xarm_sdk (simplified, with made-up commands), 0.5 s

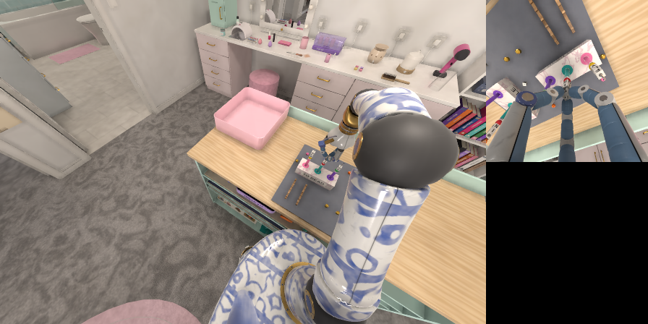R 522 112 179, 1 -2 -100, 90 44 0, 10, tips 0 -14 146, 10 6 146, -12 7 146. Base. Camera -1 190 716, 47 31 -83, 55 -83 0
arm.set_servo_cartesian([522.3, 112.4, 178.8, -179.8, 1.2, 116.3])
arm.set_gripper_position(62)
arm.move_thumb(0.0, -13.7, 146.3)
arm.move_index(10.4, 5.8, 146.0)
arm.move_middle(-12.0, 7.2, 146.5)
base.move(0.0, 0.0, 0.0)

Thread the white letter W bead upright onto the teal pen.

arm.set_servo_cartesian([521.6, 112.0, 166.8, -179.9, 1.2, 116.3])
arm.set_gripper_position(0)
arm.move_thumb(0.0, -8.7, 144.3)
arm.move_index(9.3, 4.8, 145.0)
arm.move_middle(-7.6, 3.0, 143.8)
base.move(0.0, -0.1, 0.0)
